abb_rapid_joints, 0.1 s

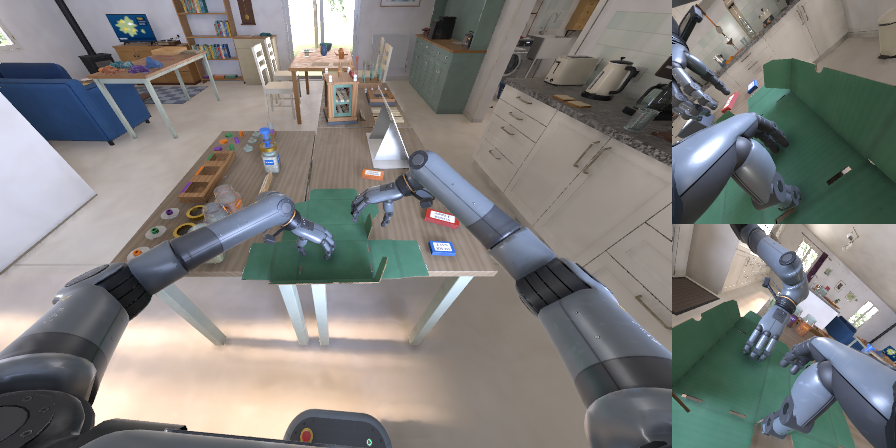R joints 53 36 -37 75 96 -73 -52, 634 -66 936, -3 18 -98, 9 98 17, 74, tips 17 1 124, 28 93 125, 6 92 125, -17 91 121. L joints 43 46 -49 92 90 -62 -50, 564 102 838, 1 -1 -100, -5 100 -1, 58, tips 13 -10 123, 27 -84 125, 6 -86 124, -16 -86 121. Torso joints 664. Base. Head 4 45. Camera 126 4 1421, 70 5 -71, 7 -100 0
T_ROB_R: MoveAbsJ [52.9,35.7,-37.4,74.6,95.9,-72.9,-52.0], vmax, fine, tool0;
T_ROB_R: g_MoveTo 74.4;
T_ROB_R: Set_thumb [16.8,1.4,123.8];
T_ROB_R: Set_index [27.7,92.5,125.0];
T_ROB_R: Set_middle [5.6,92.1,124.8];
T_ROB_R: Set_ring [-16.6,91.3,121.4];
T_ROB_L: MoveAbsJ [42.8,46.4,-49.0,91.6,89.6,-62.5,-49.8], vmax, fine, tool0;
T_ROB_L: g_MoveTo 58.4;
T_ROB_L: Set_thumb [13.4,-9.8,122.9];
T_ROB_L: Set_index [26.9,-83.5,124.7];
T_ROB_L: Set_middle [5.6,-86.0,124.3];
T_ROB_L: Set_ring [-16.1,-86.1,120.8];
Set_torso [663.8];
Set_base [0.0,0.0,0.0];
Set_head [3.9,45.4];

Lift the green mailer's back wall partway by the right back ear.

T_ROB_R: MoveAbsJ [61.0,29.3,-39.7,58.3,96.1,-79.2,-64.9], vmax, fine, tool0;
T_ROB_R: g_MoveTo 62.0;
T_ROB_R: Set_thumb [16.8,6.5,123.8];
T_ROB_R: Set_index [26.7,82.5,125.0];
T_ROB_R: Set_middle [5.6,85.1,124.8];
T_ROB_R: Set_ring [-15.8,85.9,121.4];
T_ROB_L: MoveAbsJ [41.5,45.4,-49.3,89.3,90.4,-61.6,-52.1], vmax, fine, tool0;
T_ROB_L: g_MoveTo 61.3;
T_ROB_L: Set_thumb [17.3,-8.1,123.7];
T_ROB_L: Set_index [27.0,-85.2,125.2];
T_ROB_L: Set_middle [5.6,-86.2,124.3];
T_ROB_L: Set_ring [-15.8,-85.8,120.8];
Set_torso [662.6];
Set_head [3.9,45.5];
